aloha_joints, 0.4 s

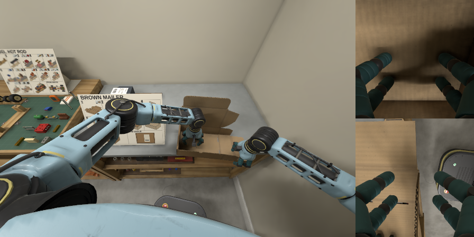R joints 35 60 -60 116 56 -81 -135, 401 -241 840, 9 1 -100, -99 -10 -9, 50, tips 19 -33 131, 19 32 131, -19 33 131, -19 -33 131. L joints 72 7 -105 69 79 -68 -18, 467 -3 797, 0 0 -100, -9 100 0, 59, tips 19 38 131, 19 -37 131, -19 -37 131, -19 38 131. Torso joints 738. Base. Camera 123 14 1432, 61 12 -78, 20 -98 0
[1.257, 0.122, -1.829, 1.198, 1.372, -1.190, -0.322, 0.53, 0.019, 0.038, 0.131, 0.019, -0.037, 0.131, -0.019, -0.037, 0.131, -0.019, 0.038, 0.131, 0.618, 1.044, -1.043, 2.028, 0.972, -1.406, -2.348, 0.44, 0.019, -0.033, 0.131, 0.019, 0.032, 0.131, -0.019, 0.033, 0.131, -0.019, -0.033, 0.131, 0.738, 0.000, 0.000, 0.000]

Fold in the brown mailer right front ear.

[1.237, 0.103, -1.841, 1.163, 1.363, -1.177, -0.320, 0.57, 0.019, 0.037, 0.132, 0.019, -0.042, 0.132, -0.019, -0.040, 0.132, -0.019, 0.037, 0.132, 0.675, 0.936, -1.045, 1.854, 0.977, -1.413, -2.423, 0.44, 0.019, -0.033, 0.131, 0.019, 0.033, 0.131, -0.019, 0.033, 0.131, -0.019, -0.033, 0.131, 0.737, 0.000, 0.000, 0.000]
